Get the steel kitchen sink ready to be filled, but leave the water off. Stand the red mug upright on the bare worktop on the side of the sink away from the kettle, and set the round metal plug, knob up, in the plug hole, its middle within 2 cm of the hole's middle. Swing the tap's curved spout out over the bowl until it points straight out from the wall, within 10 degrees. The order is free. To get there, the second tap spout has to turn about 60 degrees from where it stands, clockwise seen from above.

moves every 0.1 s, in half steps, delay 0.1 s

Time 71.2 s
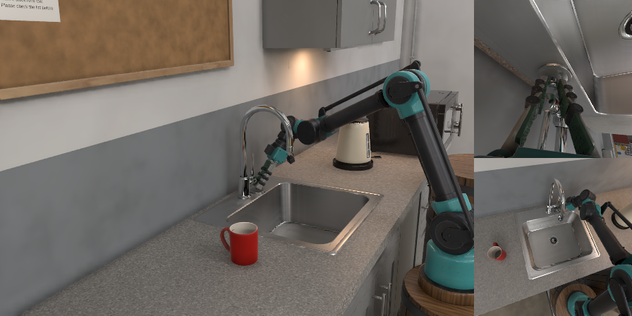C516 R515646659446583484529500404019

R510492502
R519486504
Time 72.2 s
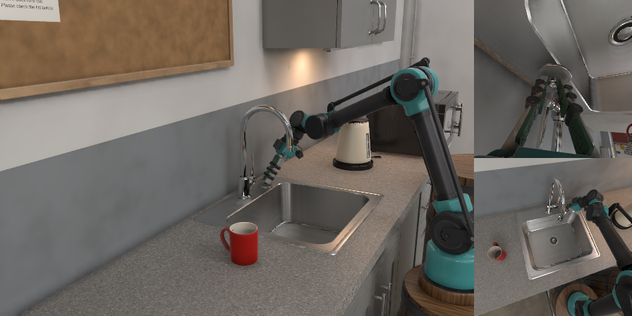C516 R524641661446583484529500404019

R511496491
R523496478
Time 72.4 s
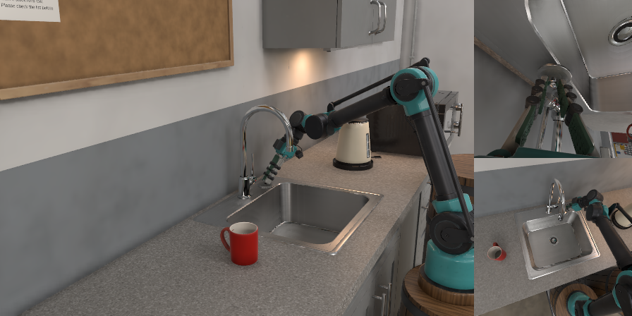C516 R524641661446583484529500404019

R539498456
R552504440499498498500
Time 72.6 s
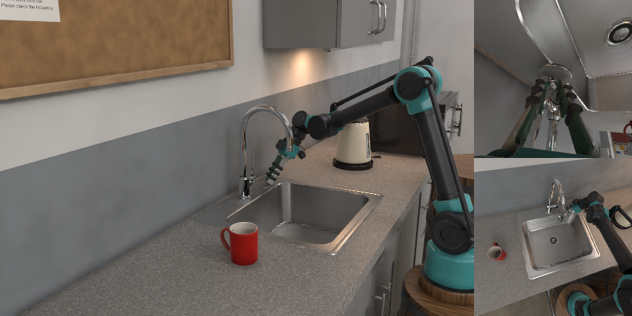C516 R527641658446583484529500404019

R548522436499494498500
R536542438499490498500
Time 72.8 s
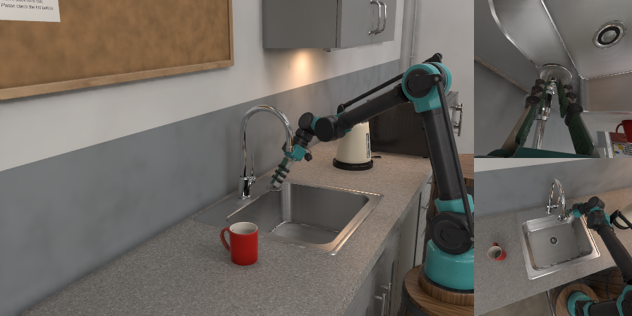C516 R533642651446583483530500405019

R525562440499486498500
R520572436500484500500
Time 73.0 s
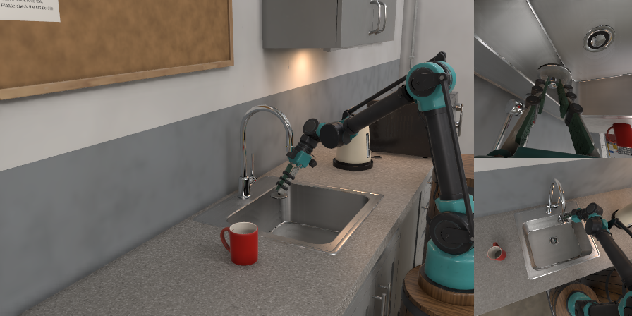C516 R536648644447583481534500406019

R520574431499482498500
R528570424499482498500
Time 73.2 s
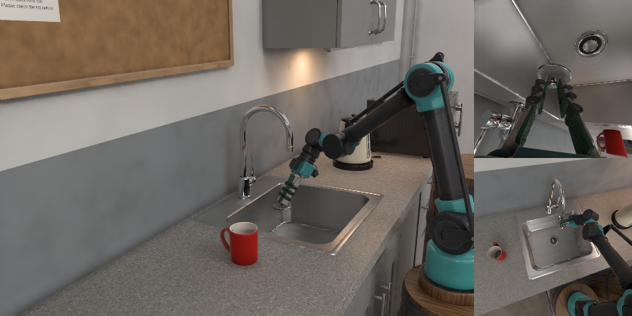C516 R538659635449583477541500409019

R530570424499486498500
R530572430499490498500
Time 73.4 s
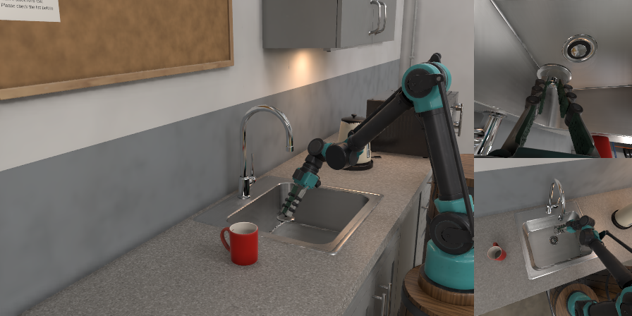C516 R541665628450582474545500411019

R523578447499494498500
R516580463
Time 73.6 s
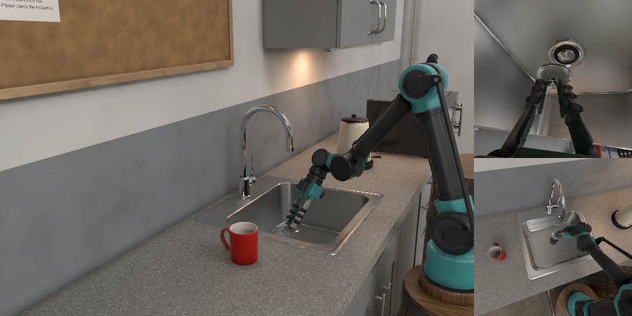C516 R544676620450582473548500412019

R510564478
R506544492
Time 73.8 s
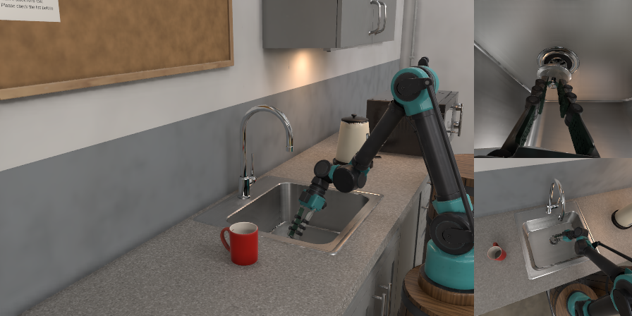C516 R545683618450582472548500412019

R504526499
R503514500502498499527
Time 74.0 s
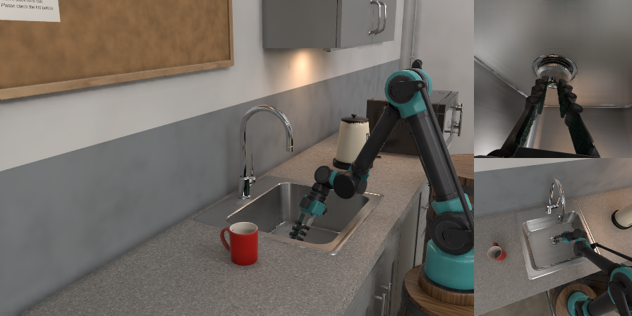C516 R545687617451582472548499412019

R502506499
R502500499500500500500
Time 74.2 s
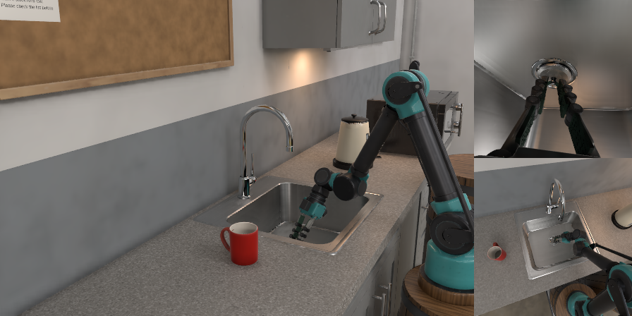C516 R545689617451583472549500413019

hold
hold
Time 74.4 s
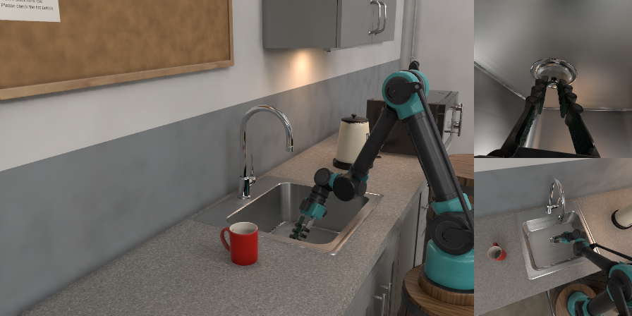C516 R545689617451583472549499413028

hold
hold
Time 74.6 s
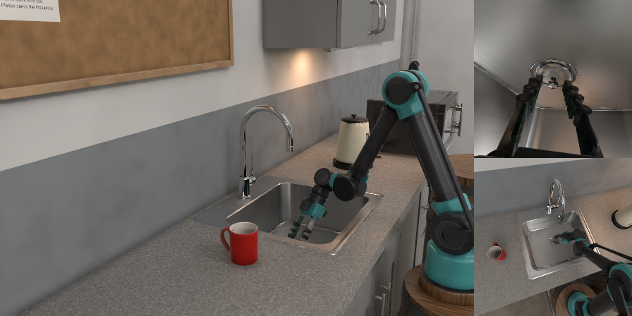C516 R545689617451583472549499413046

hold
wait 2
R504484502
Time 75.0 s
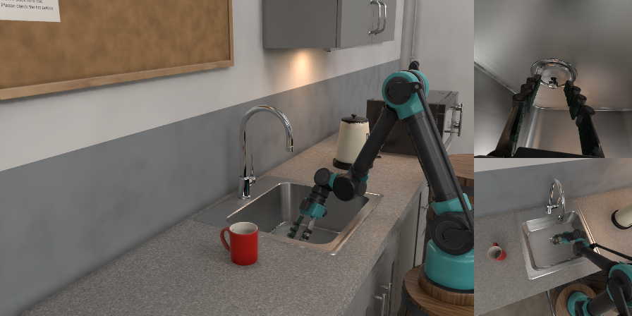C516 R545689617451583472549499413046

R510466505
R519442507
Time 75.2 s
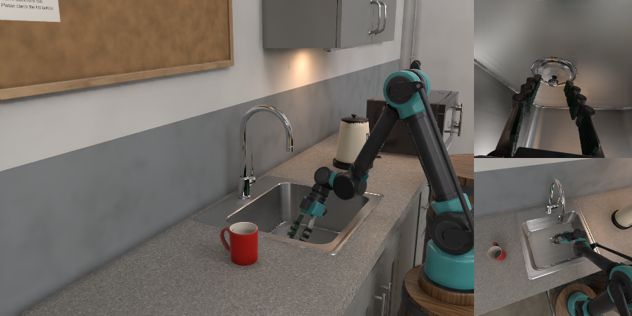C516 R546685618451583472549499413046

R526418506500500500515
R535404507
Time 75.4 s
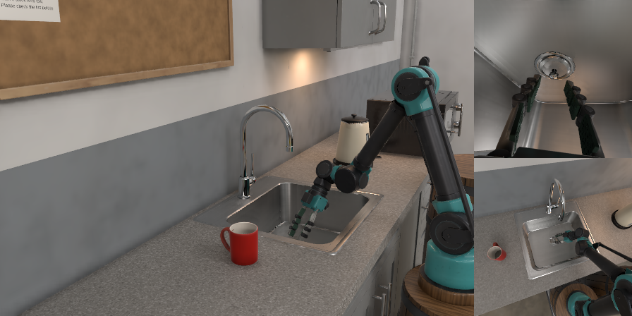C516 R549677618452583472549499413046

R542398509501500502533
R548398507
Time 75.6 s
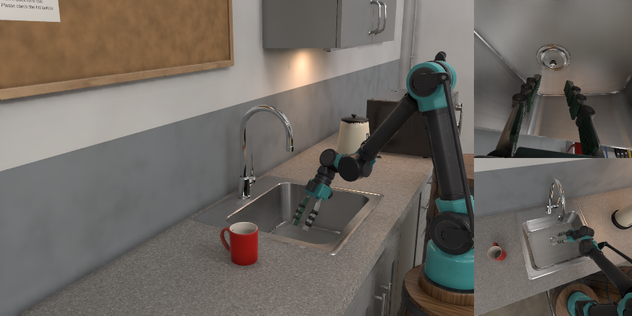C516 R553666620452583472549499413047

R551400504498500501540
R552400503498502501535
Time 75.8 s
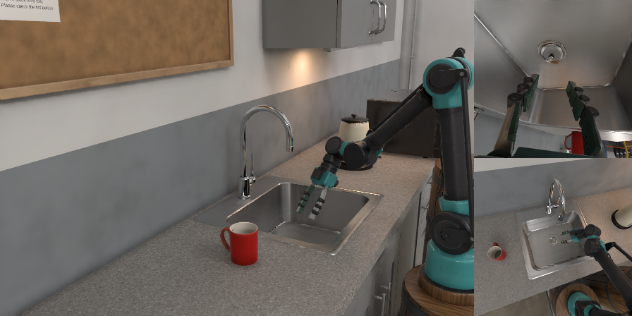C516 R558658620452583472549499413060

R552400503
R551406501
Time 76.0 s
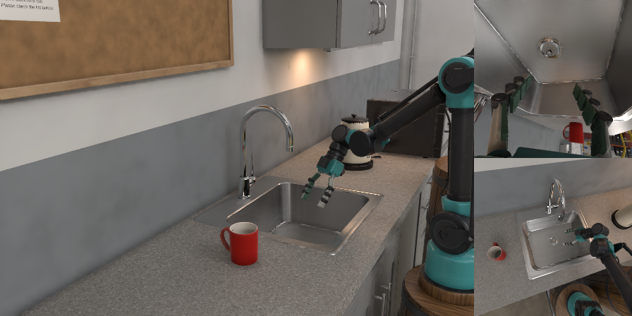C516 R565644621451583472548499412089

R545418504
R534440503
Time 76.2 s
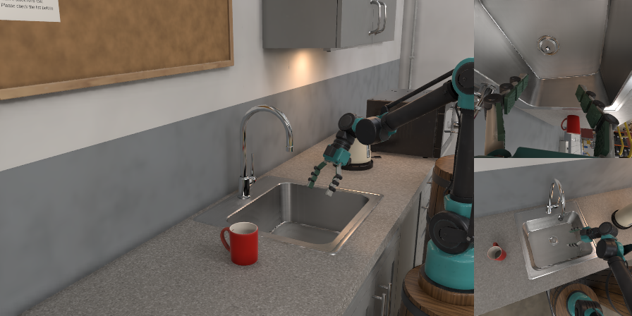C516 R570635621451583473548499412089

R521460500
R510480499
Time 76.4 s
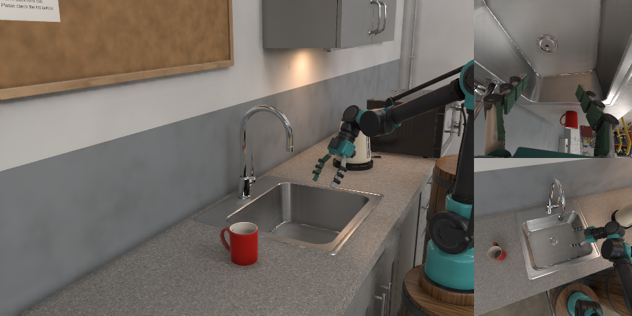C516 R572631621451583472548499412089

hold
hold
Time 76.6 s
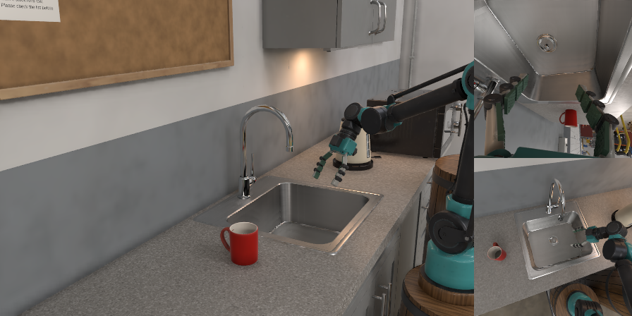C516 R572630621451583472548499412089

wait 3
R501498502
hold
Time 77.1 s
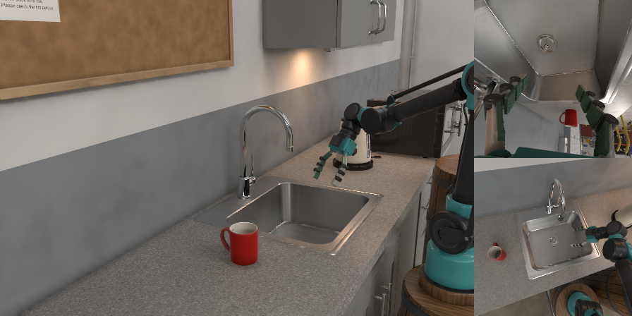C516 R572630621451583472548499412089

hold
hold
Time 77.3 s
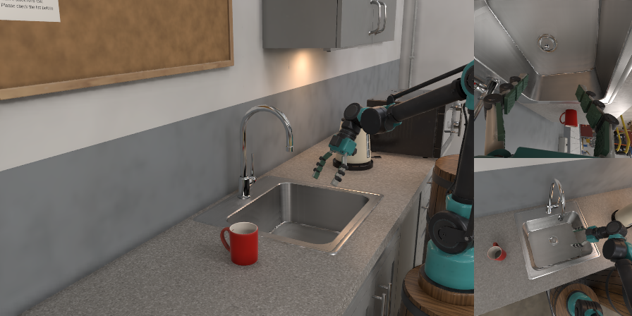C516 R572630621451583472548499412089

hold
hold
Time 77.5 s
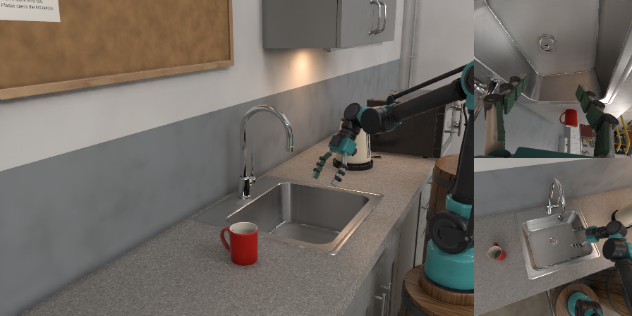C516 R572630621451583472548499412089

hold
hold
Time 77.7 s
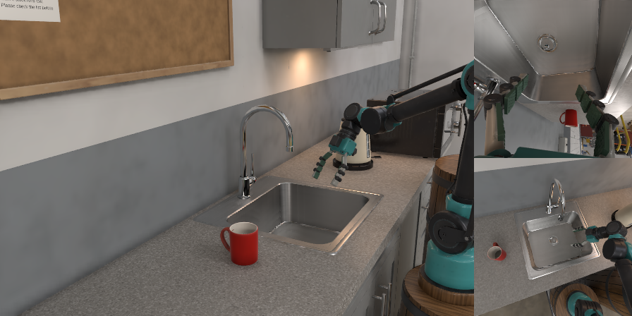C516 R572630621451583472548499412089

hold
hold
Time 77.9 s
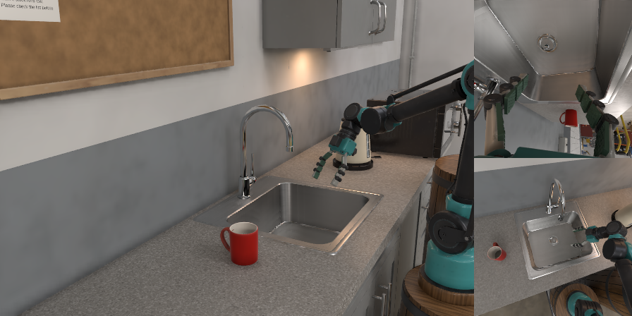C516 R572630621451583472548499412089

done
